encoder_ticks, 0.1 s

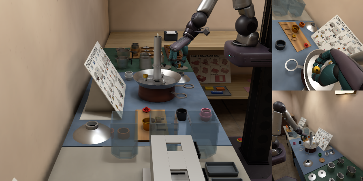R joints -8 19 21 124 -90 7 89, 446 206 192, 0 0 -100, 91 42 0, 18, tips 15 30 125, 24 62 125, 7 64 125, -11 43 56, -22 42 51. Torso joints 689. Base. Camera 658 1598 642, 0 -92 -39, -100 0 -1
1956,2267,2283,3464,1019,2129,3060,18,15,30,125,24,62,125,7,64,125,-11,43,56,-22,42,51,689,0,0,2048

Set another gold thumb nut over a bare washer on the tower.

2010,2230,2267,3528,868,2163,3280,2,16,48,119,23,55,123,6,55,122,-11,43,56,-21,41,51,689,0,0,2048
